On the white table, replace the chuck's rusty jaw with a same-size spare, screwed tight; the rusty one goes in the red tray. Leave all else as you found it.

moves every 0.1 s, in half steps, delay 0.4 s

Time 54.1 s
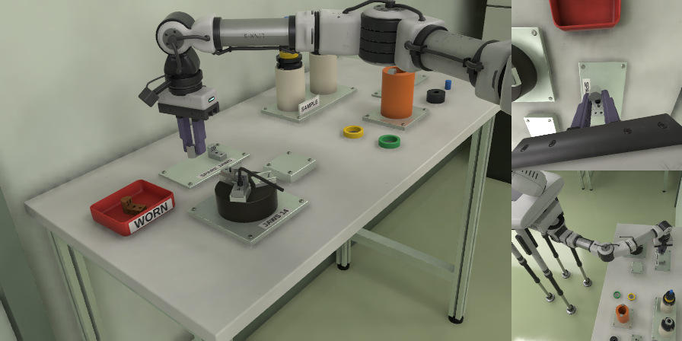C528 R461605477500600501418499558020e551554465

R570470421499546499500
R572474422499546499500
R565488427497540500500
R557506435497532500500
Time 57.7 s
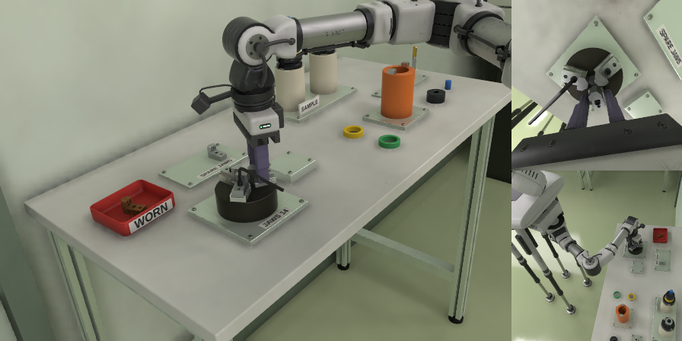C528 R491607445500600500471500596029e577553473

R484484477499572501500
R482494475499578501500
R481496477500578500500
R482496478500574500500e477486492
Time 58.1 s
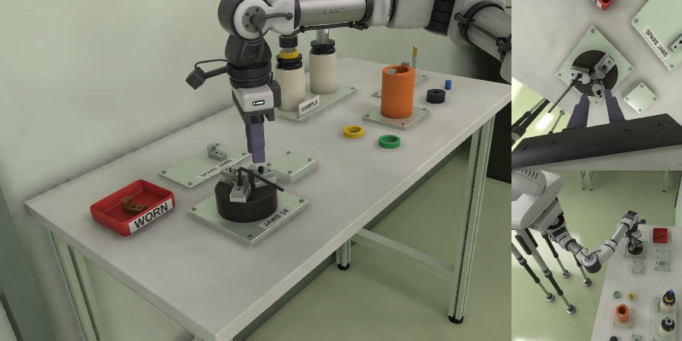C528 R490595443500600500484500599029e576546472

R484498479500568500500e481490494
R488500483500554500500e486492495
R491504489500538500500e487496496
R495504493499520501500
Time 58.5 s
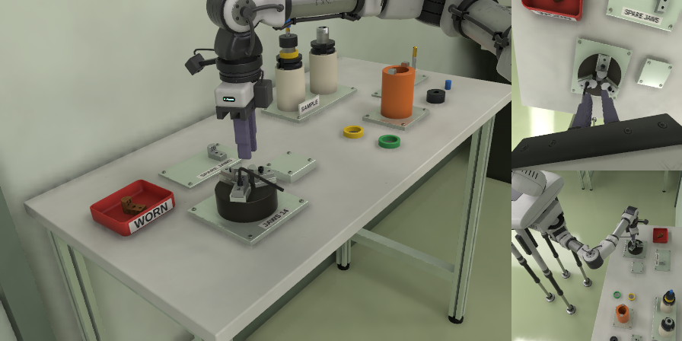C528 R487593438500600500537500593018e571542471

hold
R500500500
hold
hold
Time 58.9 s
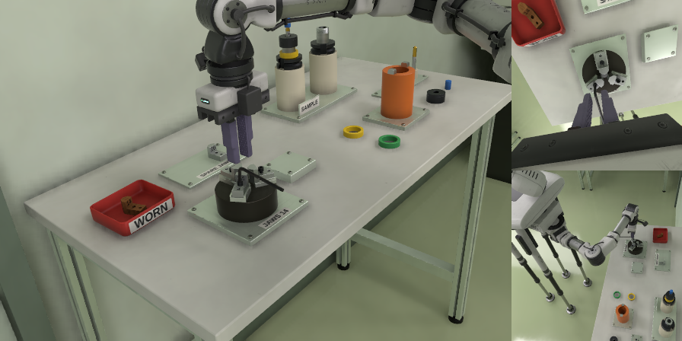C528 R484593435501600500571499571018e568540469

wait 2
R501506499509496505500
R500510497517492511500
R500514497517492511500
R500518500514494508500
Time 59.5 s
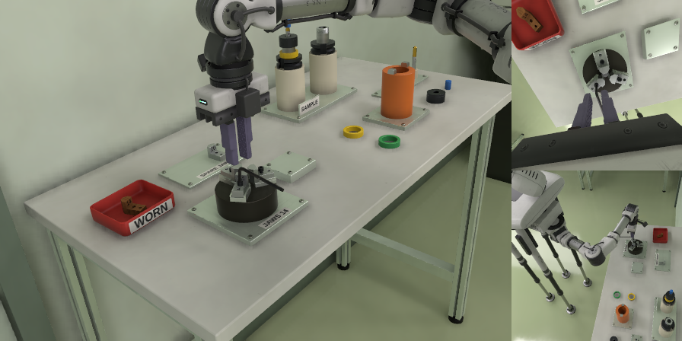C528 R484593435500600500573500569018e568541470

R500524503
R499526501
R499518501
hold
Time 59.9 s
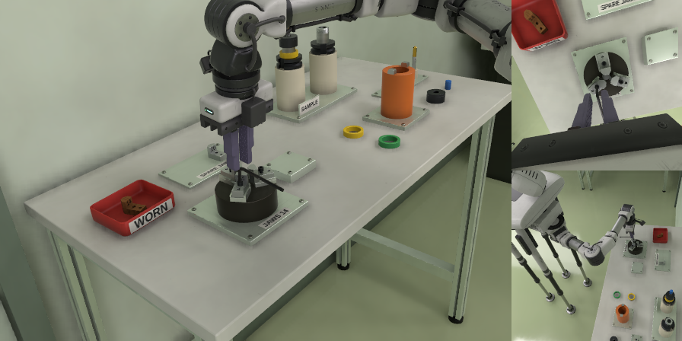C528 R484595434493599510570498572018e569539470

hold
R500500500501500501482
hold
hold
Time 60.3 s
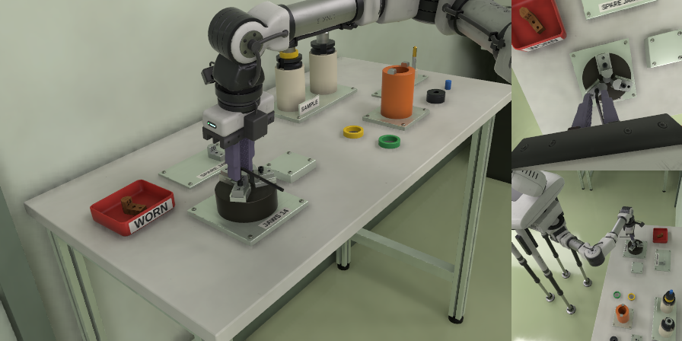C528 R484600435492599512569497572018e569541470

hold
hold
hold
hold
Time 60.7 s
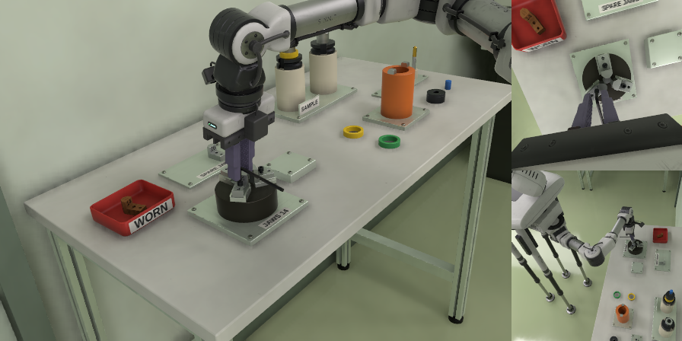C528 R484600435492599512569497572005e569541470

hold
R500498500493500496500
R499498501487498491500
R497498503484498488500
R497496503485500489500
R500480503490496493500
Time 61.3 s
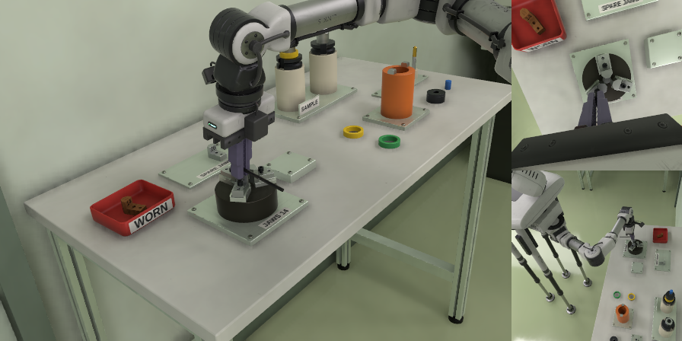C528 R484600435492599512569497572004e569541470

R503466506496486499500
R509472511500462500500
R515488516501440499500
R519498520500426500500
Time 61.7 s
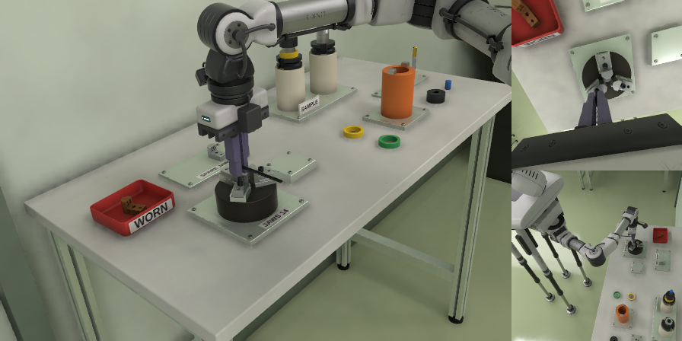C528 R483599435500600501568499573004e568543470

R521500522500422500500
R521500522500420500500e523522508
R521502522501420499500e523524508
R518502519501424499500
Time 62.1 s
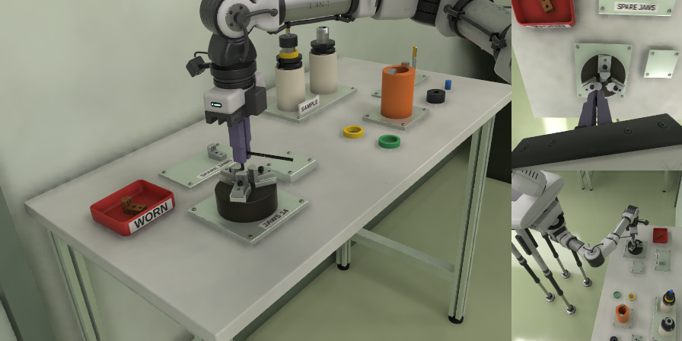C528 R485594438500600500541500591004e570542470

R518502516501432499500
R513506512499450499500
R507512510499468499500
R503510506500484500500
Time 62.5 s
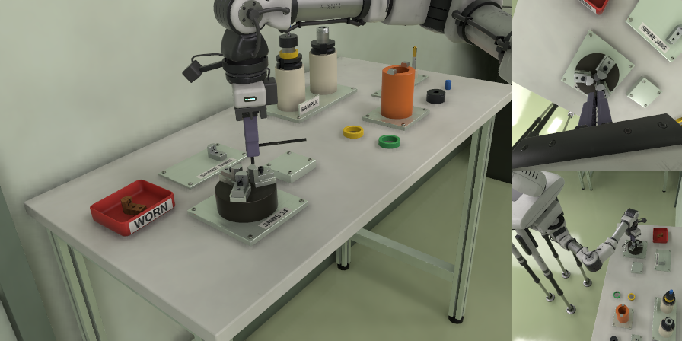C528 R490594442500600500485500599004e575546472

hold
hold
hold
hold
